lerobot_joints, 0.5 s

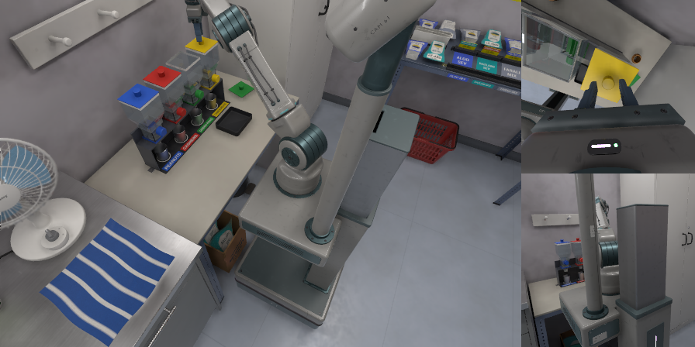R joints 16 47 -31 46 22 91 -68, 629 -301 358, 1 0 -100, 50 -87 0, 40. Torso joints 550. Base. Camera -95 573 940, 27 -53 -80, -89 -46 0
{"j1.pos": 15.5, "j2.pos": 46.7, "j3.pos": -31.5, "j4.pos": 46.2, "j5.pos": 22.4, "j6.pos": 91.3, "j7.pos": -67.7, "grip.pos": 36, "t1.pos": 549.6, "forward.pos": 0.0, "left.pos": 0.0, "turn_left.pos": 0.0}

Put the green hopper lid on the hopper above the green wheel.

{"j1.pos": 19.2, "j2.pos": 42.3, "j3.pos": -33.4, "j4.pos": 64.5, "j5.pos": 22.3, "j6.pos": 78.9, "j7.pos": -80.5, "grip.pos": 45, "t1.pos": 550.6, "forward.pos": 0.0, "left.pos": 0.0, "turn_left.pos": 0.0}
